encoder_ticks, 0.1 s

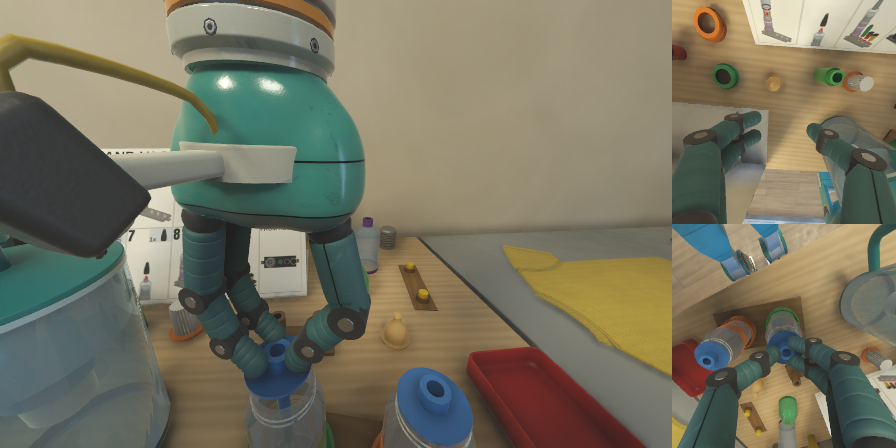R joints 109 36 -87 119 94 -73 36, 312 16 940, 1 3 -100, 37 93 3, 7, tips 0 -12 145, 12 12 147, -12 12 147. L joints 109 85 -106 104 -76 72 -54, 450 360 965, 0 1 -100, 1 -100 -1, 50, tips 0 34 145, 12 -33 147, -12 -33 147. Torso joints 473. Base. Head -5 21. Camera 200 -9 1064, 93 -9 -35, -10 -100 0
3283,2457,1056,3406,3119,1219,2462,7,0,-12,145,12,12,147,-12,12,147,3289,3020,846,3232,1187,2867,1436,50,0,34,145,12,-33,147,-12,-33,147,473,0,0,2048,1986,2284

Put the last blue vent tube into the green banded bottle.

3267,2448,1042,3405,3094,1228,2468,0,0,-4,143,12,6,145,-12,6,145,3289,3020,846,3233,1187,2867,1436,50,0,34,145,12,-33,147,-12,-34,147,473,0,0,2048,1986,2284
